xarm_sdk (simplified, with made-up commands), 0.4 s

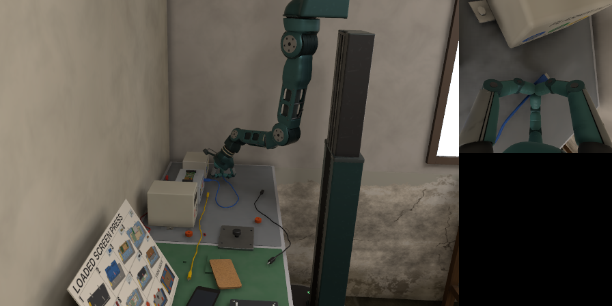R 366 -270 27, 11 -51 -85, -77 -59 25, 2, tips 0 -9 137, 5 3 136, -11 6 136. Base. Camera 235 1624 791, 5 -94 -33, -100 -6 3
arm.set_servo_cartesian([365.7, -270.3, 26.8, 163.5, -27.0, -44.9])
arm.set_gripper_position(9)
arm.move_thumb(0.0, -8.9, 136.5)
arm.move_index(5.5, 3.2, 135.6)
arm.move_middle(-10.5, 6.1, 136.1)
base.move(0.0, 0.0, 0.0)

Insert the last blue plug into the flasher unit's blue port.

arm.set_servo_cartesian([364.9, -269.2, 32.8, 163.5, -27.0, -44.9])
arm.set_gripper_position(0)
arm.move_thumb(0.0, -3.8, 133.3)
arm.move_index(0.6, 0.2, 132.2)
arm.move_middle(-5.1, 3.4, 132.4)
base.move(0.1, 0.0, 0.0)
